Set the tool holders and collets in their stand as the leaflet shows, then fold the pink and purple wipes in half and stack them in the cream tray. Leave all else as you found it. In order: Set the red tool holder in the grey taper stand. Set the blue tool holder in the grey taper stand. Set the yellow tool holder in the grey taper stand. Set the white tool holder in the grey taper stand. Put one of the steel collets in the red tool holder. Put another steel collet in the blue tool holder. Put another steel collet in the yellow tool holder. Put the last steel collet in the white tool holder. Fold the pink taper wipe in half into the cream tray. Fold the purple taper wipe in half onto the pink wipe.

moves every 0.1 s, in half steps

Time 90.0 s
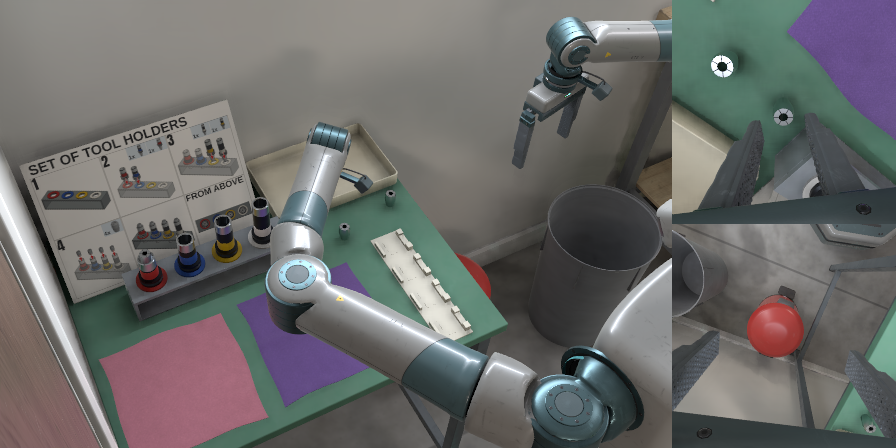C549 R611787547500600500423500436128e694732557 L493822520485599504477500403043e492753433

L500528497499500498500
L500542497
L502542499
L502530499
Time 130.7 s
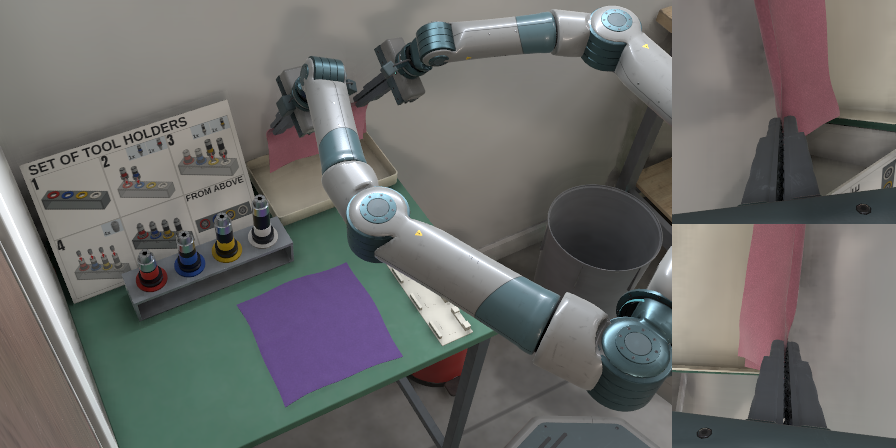C549 R518795593446580528462448576002e639738573 L473795572462584539538552423002e525747464

R473562548e471548483 L470562542509498508500
R489570515505500503500 L489570512
R504570489 L502572485
R513568470 L512568468
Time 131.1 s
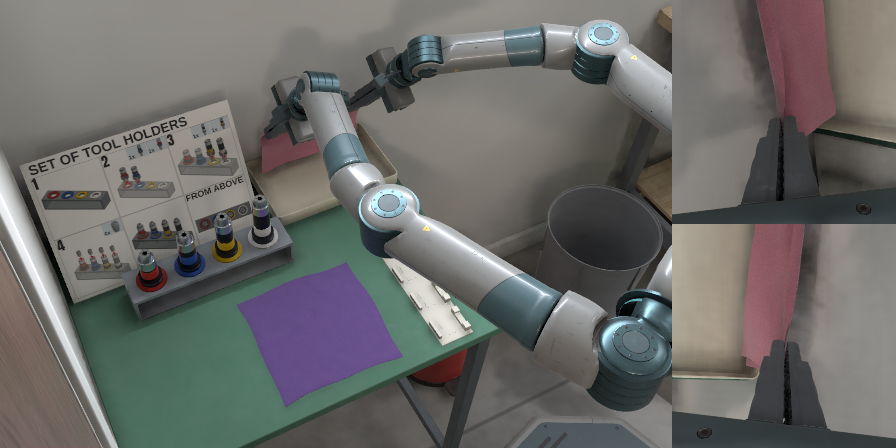C549 R514806599445578531462444574002e637744571 L470806577459581541537556426002e529753468

R520564459498500501500 L520566456499500498500
R524564455497500500500 L524562452497500497500
R526560451495500497500 L526560448493500495500
R528556447492500497500 L528556447493500495500
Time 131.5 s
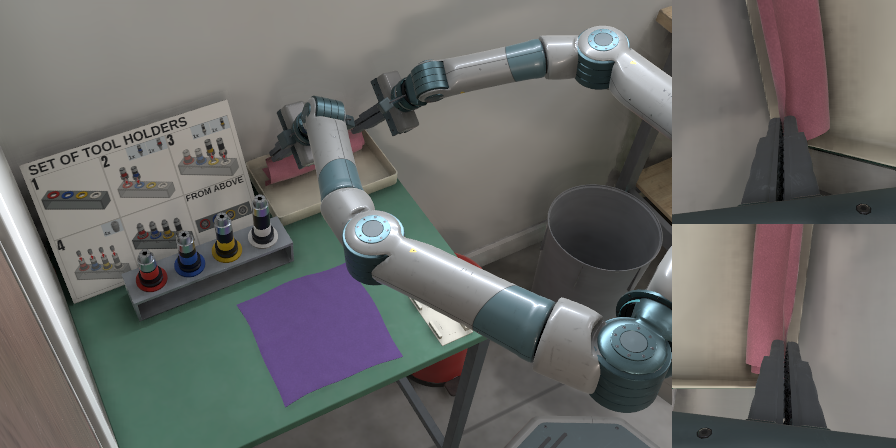C549 R517817592445578530462445575002e639749573 L473817570460582540537555425002e522759459

R529552445490500495500 L529554445490500495500
R531548444489500494500 L529548442489500494500
R529542445486500493500 L531542444485500492500
R529538445485500492500 L529538445484500490500
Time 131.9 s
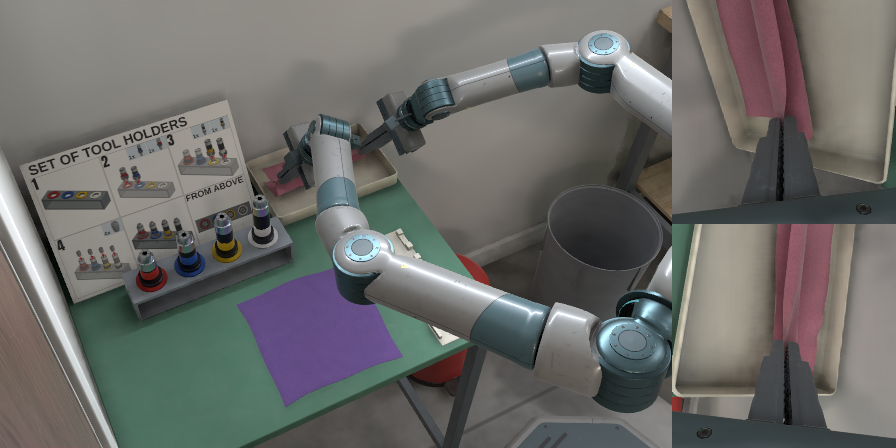C549 R522825583447581525461451578002e641752574 L478826561462585536539550422002e519763453

R529532448482500492500 L528532447481500490500
R527528449481500490500 L527528449481500490500
R523520459485500492500 L524520458485500492500
R516510473 L516512473
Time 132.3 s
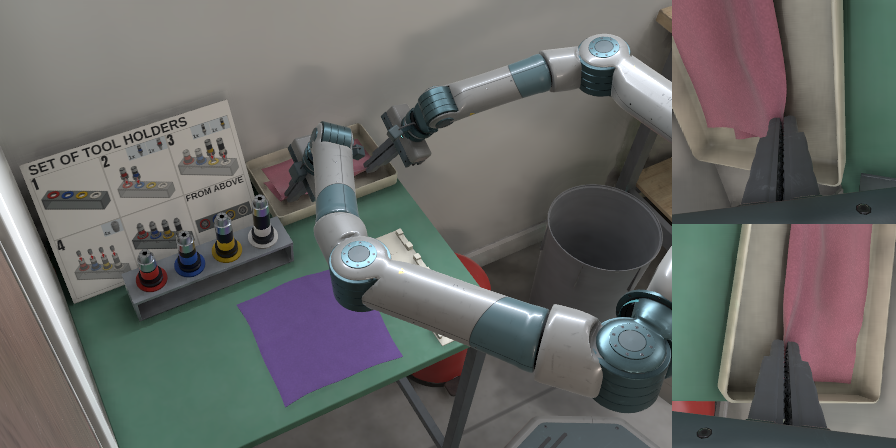C549 R526831575451586517459460582002e642754575 L482831553467590527541540418002e517763450

R509504486495500497500
hold
hold
hold
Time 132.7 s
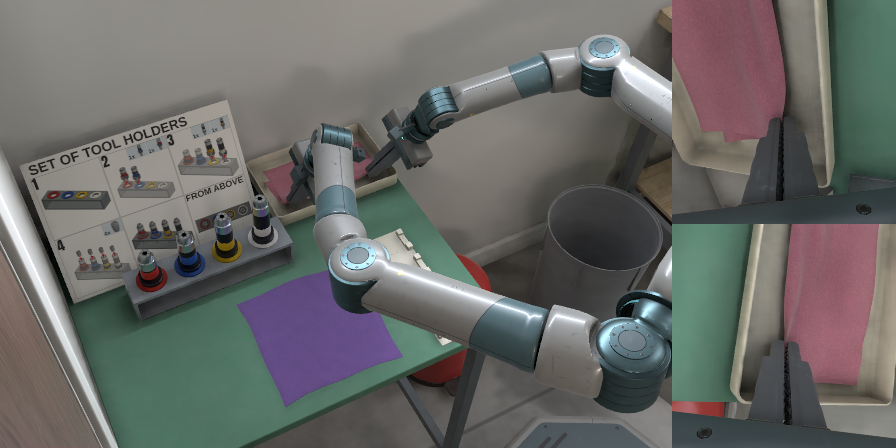C549 R527832573452587515458463583002e642755575 L483832551468591525542538417002e517764450

hold
hold
R502498499 L500496497
R500498497
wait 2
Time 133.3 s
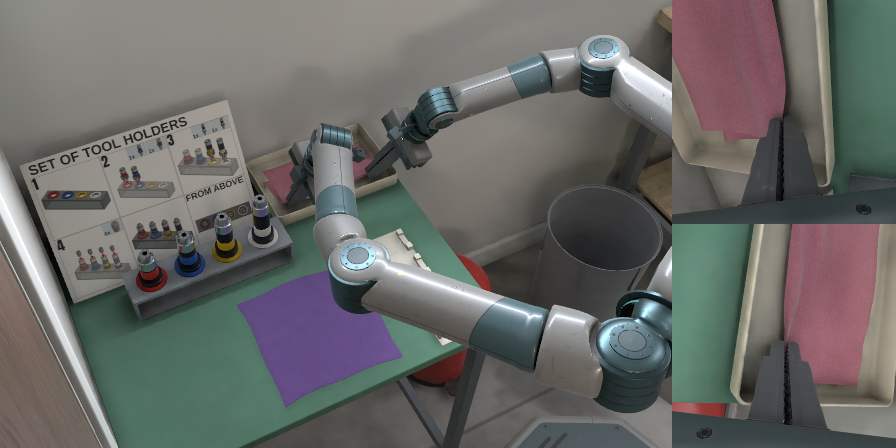C549 R526832573453587515458463583002e641755575 L482832551468591525542538417002e517764449

R503498497501500502500
hold
hold
L502498499500500500520
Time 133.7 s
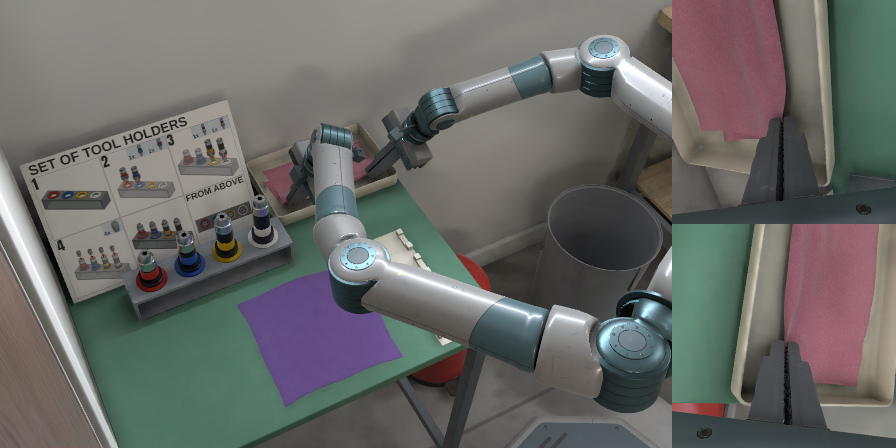C549 R527832573452586515458462583002e642755575 L482832551468591525542538417002e517764449

hold
hold
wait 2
L503492497
L503486500
